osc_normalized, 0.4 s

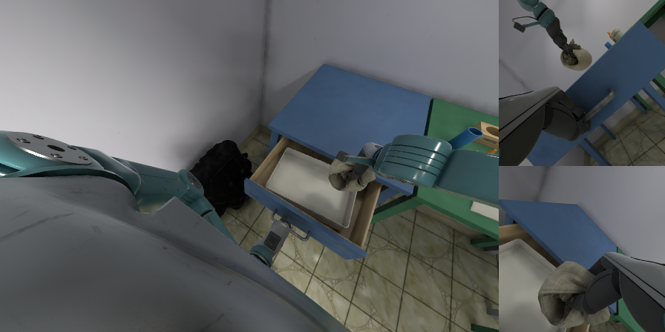R 528 -70 196, 0 0 -100, 100 3 0, 9, tips 18 25 126, 20 49 125, 4 49 125. L 331 19 24, 57 1 -82, -82 0 -57, 0, tips 16 -43 123, 21 -51 125, 5 -47 124. Base. Camera 160 40 606, 44 30 -85, 57 -82 0

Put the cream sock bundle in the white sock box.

[-0.029, 0.219, -0.418, 0.003, -0.008, 0.070, 1.00, 0.000, 0.000, 0.000, 0.000, 0.000, 0.000, 0.000, 0.000, 0.000, 0.000, 0.000, 0.000, 0.000, 0.000, 0.000, 1.00, 0.000, 0.000, 0.000, 0.000, 0.000, 0.000, 0.000, 0.000, 0.000, 0.000, 0.000, 0.000]
